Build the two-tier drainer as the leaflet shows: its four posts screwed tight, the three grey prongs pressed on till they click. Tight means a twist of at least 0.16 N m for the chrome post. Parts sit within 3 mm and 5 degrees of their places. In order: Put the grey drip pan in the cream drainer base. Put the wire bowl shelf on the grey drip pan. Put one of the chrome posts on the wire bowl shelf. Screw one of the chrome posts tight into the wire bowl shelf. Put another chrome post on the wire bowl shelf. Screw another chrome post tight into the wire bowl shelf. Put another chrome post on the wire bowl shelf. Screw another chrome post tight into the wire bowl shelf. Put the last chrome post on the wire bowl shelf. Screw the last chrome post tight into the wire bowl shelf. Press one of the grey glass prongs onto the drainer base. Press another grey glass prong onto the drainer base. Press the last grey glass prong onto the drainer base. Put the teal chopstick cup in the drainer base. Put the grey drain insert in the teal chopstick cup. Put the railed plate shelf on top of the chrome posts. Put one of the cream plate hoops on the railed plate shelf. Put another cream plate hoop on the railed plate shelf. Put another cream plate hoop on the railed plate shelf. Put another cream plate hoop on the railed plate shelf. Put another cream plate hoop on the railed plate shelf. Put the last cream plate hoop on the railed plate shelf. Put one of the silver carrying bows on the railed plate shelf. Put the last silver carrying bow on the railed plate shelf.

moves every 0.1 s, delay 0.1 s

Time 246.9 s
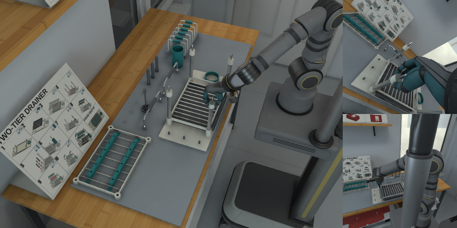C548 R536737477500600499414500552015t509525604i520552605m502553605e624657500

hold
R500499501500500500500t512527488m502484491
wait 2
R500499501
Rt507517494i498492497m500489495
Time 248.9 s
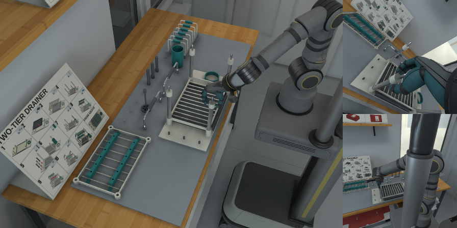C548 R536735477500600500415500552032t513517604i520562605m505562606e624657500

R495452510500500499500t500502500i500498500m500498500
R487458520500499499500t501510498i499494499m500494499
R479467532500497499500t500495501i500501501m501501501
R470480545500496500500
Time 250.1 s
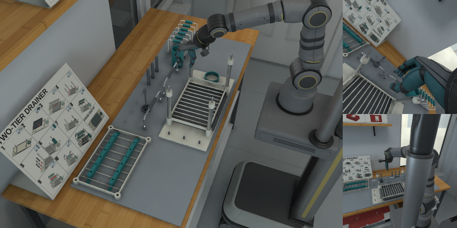C548 R511719515501600499410501543027t513519605i520559606m505559605e614658503

R458505565500496501500
R458510561500496501500
R458517557500497501500
R458527550500497500500
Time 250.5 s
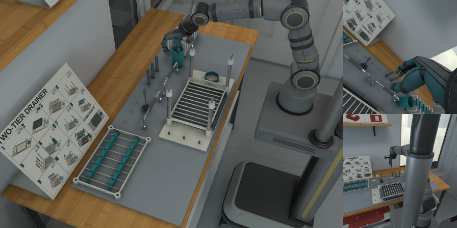C548 R500720532501600500408501540027t513519605i520559606m505559605e600662509

R458537543
R459547537
R460554532
R462556527
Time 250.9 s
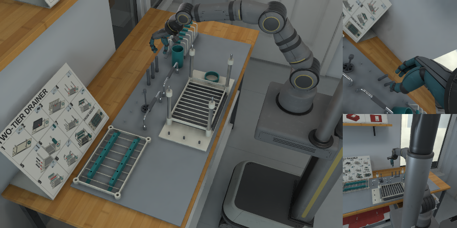C548 R486731547502600500407502537027t513519605i520559606m505559605e586671516

R466554523
R474549517
R482543512
R489536507
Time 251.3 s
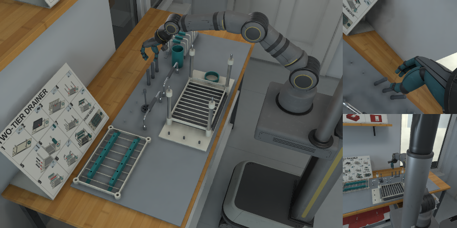C548 R476747554502600500407502537027t513519605i520559606m505559605e574685522

R494529504
R497519502
hold
R500504500
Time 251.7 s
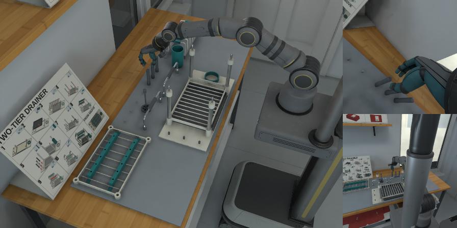C548 R473756555501600500407501537027t513519605i520559606m505559605e571691524

hold
hold
hold
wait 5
R499509498500499501500
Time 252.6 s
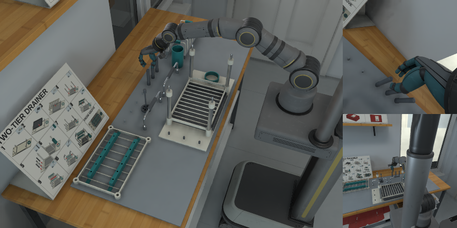C548 R473757555501600500407501537027t513519605i520559606m505559605e571692524

R498518496501499501500
R498524496
R498524497
R500517499
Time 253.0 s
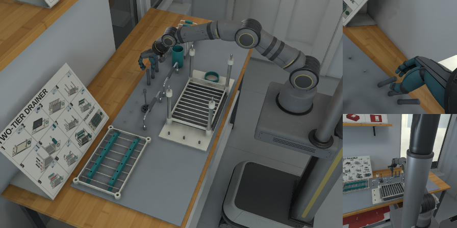C548 R473761554500600500407500536027t513519605i520559606m505559605e570693523

R500510500
hold
Rt500503500i500495500m500497500
Rt500506500i500493500m500495500
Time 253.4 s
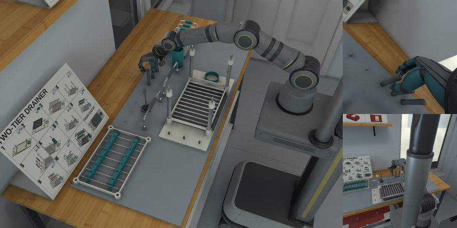C548 R473765554500600501407500536027t513519605i520559606m505559605e569694523

Ri500493500m500495500
Rt500505500i500493499m500495500
Rt500504500i500493499m500495500
Rt500504500i500494500m500495500
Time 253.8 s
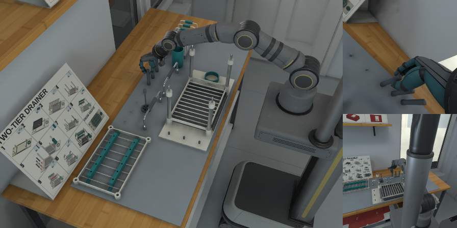C548 R473765554500600501407500536014t513526605i520550606m505553606e569694523

Rt500505500i500495500m500494500
Rt499500500i500500499m500494500
Rt500502499i500498499m500499499
Rt501509497i499495498m500498498
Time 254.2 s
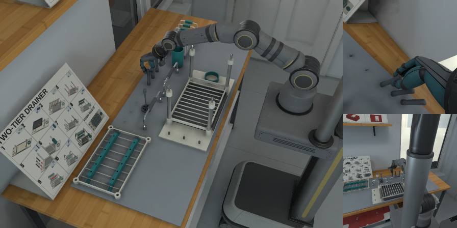C548 R473765554500600501407500536009t513526605i520547605m505548606e569694523

Rt501515495i498493498m500496497
hold
Rt501512496
Ri499493498m500494498
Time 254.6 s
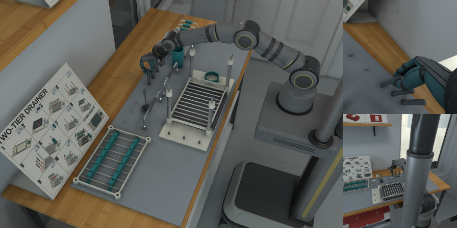C548 R473765554500600501407500536006t513529604i520546605m505549605e569694523

hold
hold
hold
R501484500
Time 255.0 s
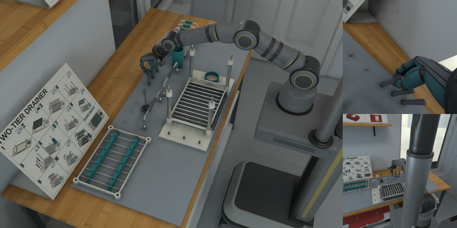C548 R473765554500600501407500536006t513528604i521546606m506548606e569694523

R501467500
R501447500
R501435499
R500431496
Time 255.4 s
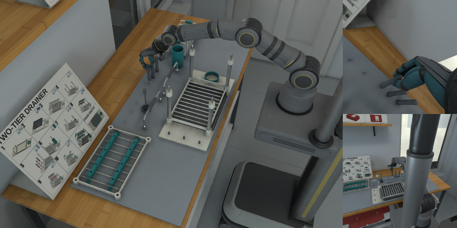C548 R473756554500600501407500536006t513529604i521546606m506548606e570692523

R500433491
R499444479
R499457466
R498472450500501500500t503512497m499494497
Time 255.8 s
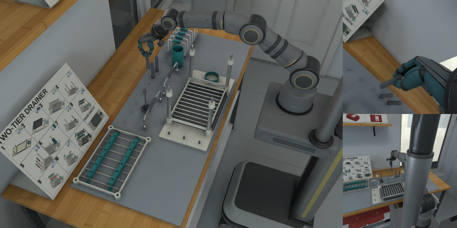C548 R472738552500600501407500536006t512529604i521546606m506548606e573687521

R497483438
R497492430
R496496426500501500500
R496497424
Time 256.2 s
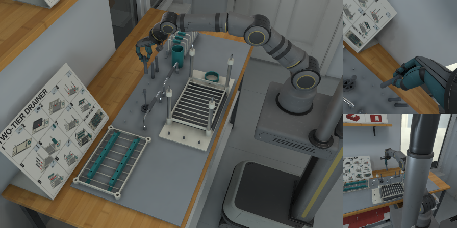C548 R471731532500600501407500537006t513529605i521546606m505548605e574682513

R496498424500502500500
R497498423t502513495i498493497m500494497
R498499424500502500500
R503499428
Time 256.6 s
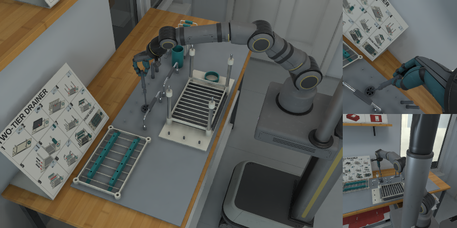C548 R470731509500600501408500539006t514529605i521546606m505548605e574681502

R510499433500502500500
R522499442500502500500t502515495i497492497m499493496
R535499451500502500500
R548500461500502500500i498492497
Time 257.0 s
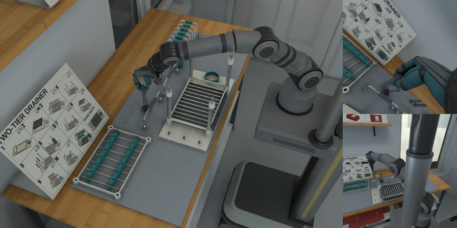C548 R472731491500600501408499540006t514529604i520546606m505548605e576680493

R556502471500503500500
R554507480i498491497
R545512487t501516494i498491496
R533517492500502499500
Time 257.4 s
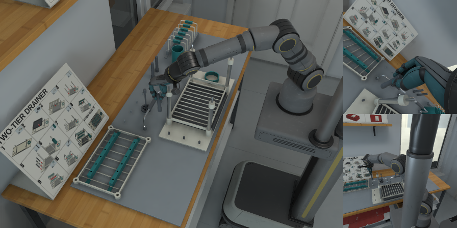C548 R489732480499600501410499543005t514529604i520546606m505548605e588670488

R523522495
R515526497
R509530498
R505534500
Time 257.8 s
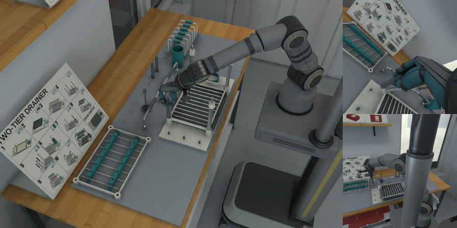C548 R496738478500600501410499544005t513529604i521545605m505548605e593667487

R502536500
R501538501
R500537501
R500534502
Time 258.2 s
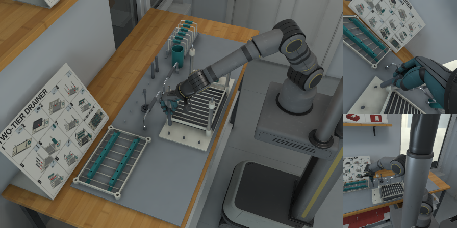C548 R497749477500600502410499544005t513529604i521545605m505548605e591669485

R500528501
R500519501
hold
hold
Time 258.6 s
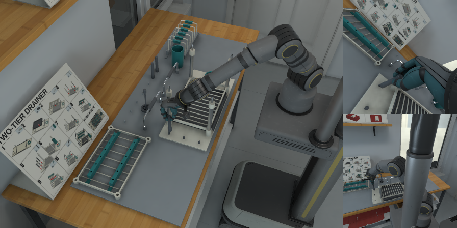C548 R497758477500600502410499544005t513529604i521545605m505548605e588672483

hold
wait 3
R500500502499500502500
R500502502499500503500
R500503502499500503500
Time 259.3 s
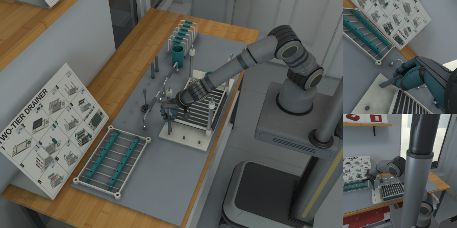C548 R497758477500600501410499544005t513529604i521545605m505548605e588672482

R500504502499500503500
R500506501
R500507502
hold
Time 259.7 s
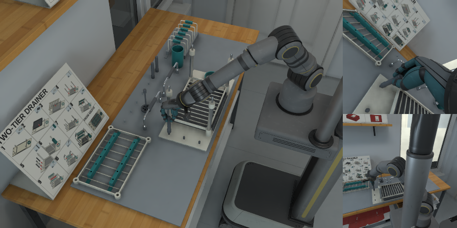C548 R497759478497600500410497544005t513529604i521545605m505548605e589672481

R500503502
hold
hold
hold
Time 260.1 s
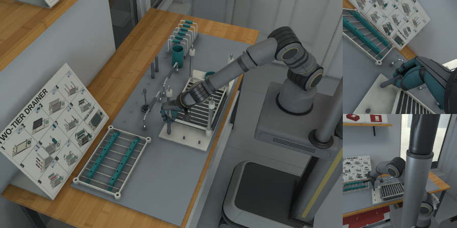C548 R497761478496600500410497544005t513529604i521545605m505548605e588673481

R500503501
R500505501
R500508501
R500509501
R500509501
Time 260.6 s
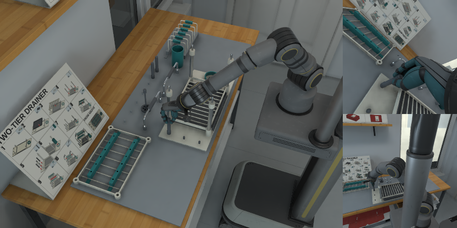C548 R497762478496600500410497544005t513529604i521545605m505548605e588673480

R501509501
R501509501
hold
hold
